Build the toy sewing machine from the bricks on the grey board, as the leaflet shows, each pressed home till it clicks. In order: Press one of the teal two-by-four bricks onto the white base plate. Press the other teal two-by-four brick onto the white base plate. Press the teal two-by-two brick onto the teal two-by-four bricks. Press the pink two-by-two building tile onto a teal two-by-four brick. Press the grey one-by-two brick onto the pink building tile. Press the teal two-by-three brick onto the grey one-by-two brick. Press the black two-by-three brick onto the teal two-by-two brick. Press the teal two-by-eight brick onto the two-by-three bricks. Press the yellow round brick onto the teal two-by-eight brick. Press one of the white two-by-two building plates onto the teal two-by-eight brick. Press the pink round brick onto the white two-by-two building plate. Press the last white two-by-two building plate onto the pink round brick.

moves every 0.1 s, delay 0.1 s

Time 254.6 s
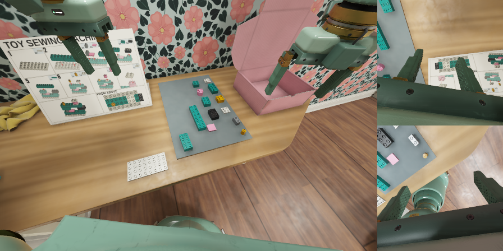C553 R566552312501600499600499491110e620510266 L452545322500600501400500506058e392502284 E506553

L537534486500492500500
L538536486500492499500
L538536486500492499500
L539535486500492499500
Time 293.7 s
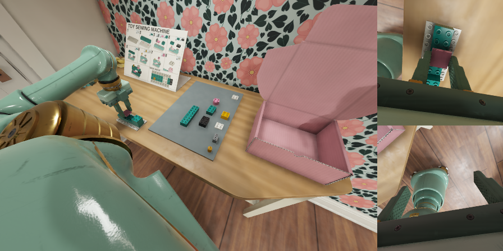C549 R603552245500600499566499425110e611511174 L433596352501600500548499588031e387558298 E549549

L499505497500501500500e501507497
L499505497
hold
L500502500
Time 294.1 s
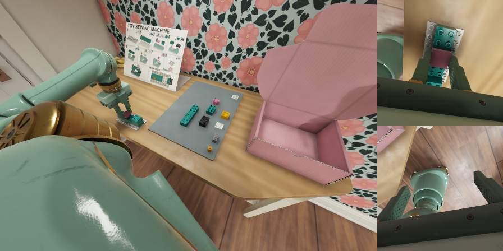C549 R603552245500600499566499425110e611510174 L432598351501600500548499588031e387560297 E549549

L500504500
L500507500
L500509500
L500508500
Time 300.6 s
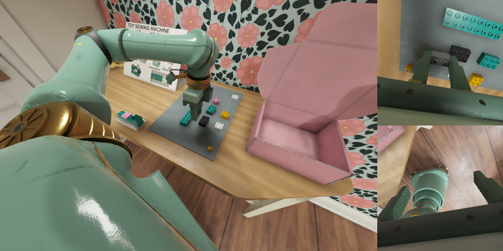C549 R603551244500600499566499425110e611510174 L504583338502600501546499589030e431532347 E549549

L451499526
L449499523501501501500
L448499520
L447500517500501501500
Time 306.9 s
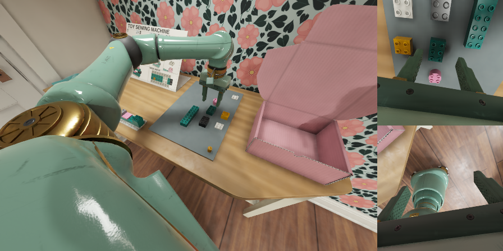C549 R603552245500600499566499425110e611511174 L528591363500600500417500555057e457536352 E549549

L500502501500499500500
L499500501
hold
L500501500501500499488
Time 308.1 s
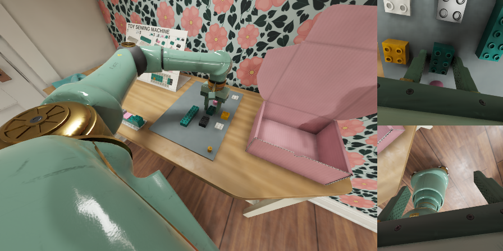C549 R604552245500600499566499425110e611511174 L529603363500600501415499553045e457541352 E549549

hold
L500499499500500500474
hold
hold
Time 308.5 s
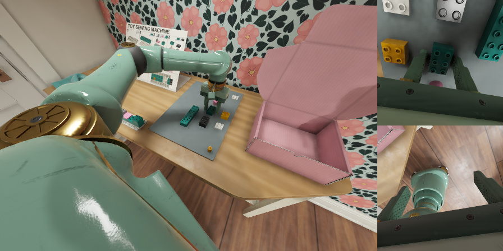C549 R604552245500600499566499425110e611511174 L529603363500600501415500553030e457541352 E549549

L499500500
hold
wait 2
L499487500500501500500
L497474500500504500500
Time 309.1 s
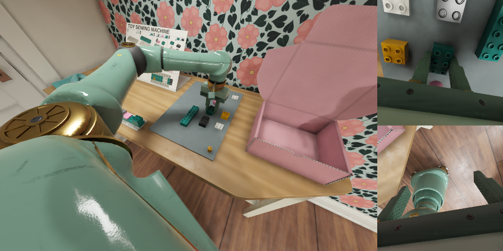C549 R604552245500600499566499425110e611511174 L529601364500600501416499554030e457540352 E549549

L487466498500511500500
L474465497500517500500
L462471496500519500500
L454481495499519501500
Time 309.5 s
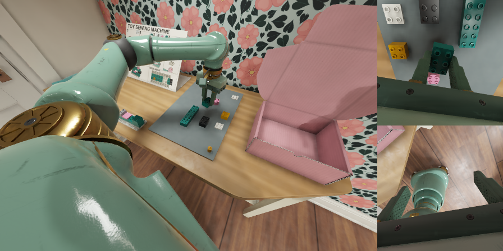C549 R604552245500600499566499425110e611511174 L521588363501600502427500568030e451536352 E549549

L450489495499520501500
L449494495499520501500
L449497495500520501500
L449499495500520501500
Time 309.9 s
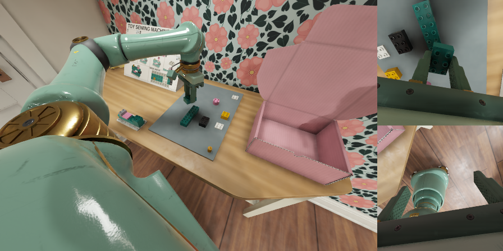C549 R604552245500600499566499425110e611511174 L498584361501600502452499588030e427536345 E549549

L449499495499520501500
L449498495499519501500
L448499495500520501500
L448499494500520501500
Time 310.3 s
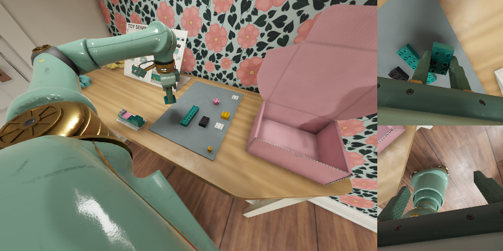C549 R604552245500600499566499425110e611511174 L476583359501600501480499598030e408538333 E549549

L449499494500520501500e466509466
L449499495500520501500e469512464
L449499495499520501500e472513463
L448500495499519501500e475513462
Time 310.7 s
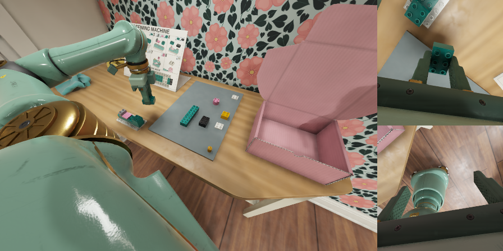C549 R603552245500600499566499425110e611511174 L455583357501600501509499600030e394543318 E549549

L448502495500519501500e479515462
L450505495500519501500e483517463
L456509496500518501500
L465512497500515500500
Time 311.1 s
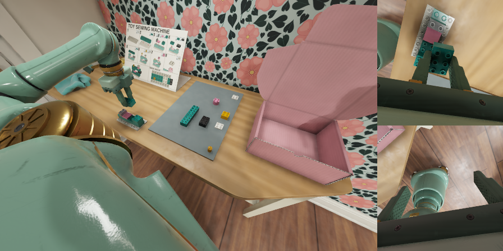C549 R603552244500600499566499425110e611510174 L434584354501600501536499593030e387549302 E549549

L476513498500512500500
L486514498500508501500
L495509499500504501500
L499503500
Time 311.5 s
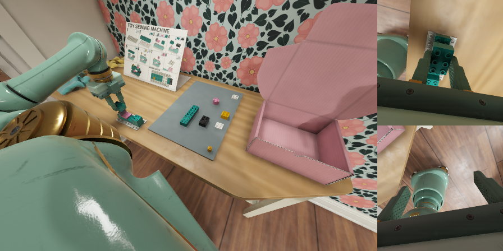C549 R603551244500600499566499425110e611510174 L427590354500600501548499588030e386554297 E549549

hold
hold
L500503500e501506499
L501506500
L501506500
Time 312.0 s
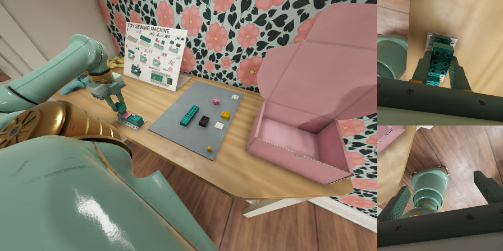C549 R603552245500600499566499425110e611510174 L427591354500600501548499588030e386556297 E549549

L500505500
L500505500
L500506499
L500506499
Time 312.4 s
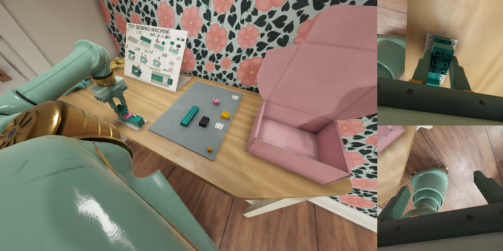C549 R604553245500600499566499425110e611511174 L428594354500600501548499588030e387558297 E549549

hold
hold
L500503500
L500501500500500499510
hold
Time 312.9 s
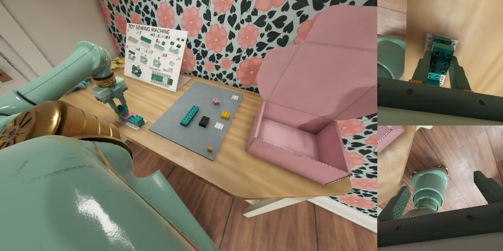C549 R604553245500600499566499425110e611511174 L428594354500600501548499588030e387558297 E549549

L499500500500500500504
L499498499
L500496499500500500513
L500488500500499500500
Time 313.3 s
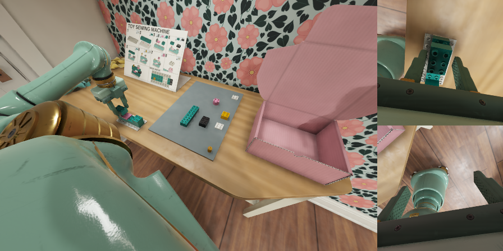C549 R604552245500600499566499425110e611511174 L428594354501600501548499588057e387558297 E549549

L502478500500496500500e498484506
Re500500501 L513474498500490500500e499478511
L525476496500485500500e503475518
L533484496499482500500e505477521
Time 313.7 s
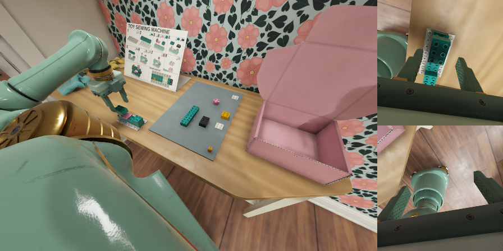C549 R604552245500600499566499425110e612511174 L430586354501600501541499591058e386552299 E549549

L537492495499481500500e508481523
L540497495499481500500
L540498495500482500500
L539500494500482499500
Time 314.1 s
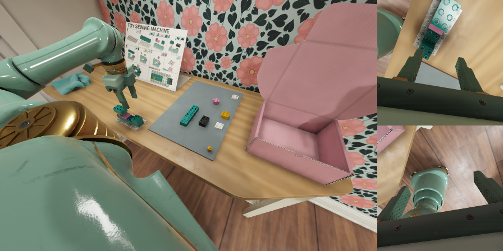C549 R603551244500600499566499425110e611510174 L447581352500600500512500599058e391541311 E549549

L539502494500481499500
L539503495500481500500
L539503495500481500500
L539502495500482499500
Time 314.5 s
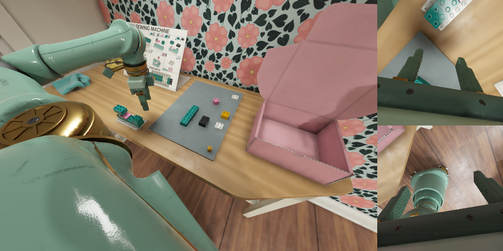C549 R603552244500600499566499425110e611510174 L464582349500600500484500599058e399537324 E549549

L539502495500481499500
L539502495500481500500
L540503495500481500500
L539503495500482500500e534501526
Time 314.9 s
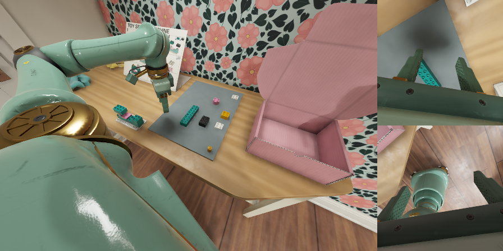C549 R603552244500600499566499425110e611510174 L481583347500600500457500590058e413538337 E549549

L539502495500482499500e534499522
L539502495500481499500e536498520
L539504495500481500500
L539506496500481500500
